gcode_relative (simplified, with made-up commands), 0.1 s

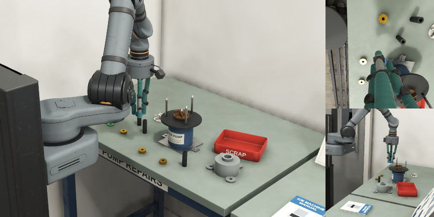R 487 121 119, -1 -1 -100, 63 77 -1, 23. Base. Camera -686 -1116 912, 66 63 -42, 70 -72 2

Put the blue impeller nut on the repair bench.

G91 G1 X-1.2 Y1.0 Z-22.1 A0.0 B0.0 C-0.9 S15.5
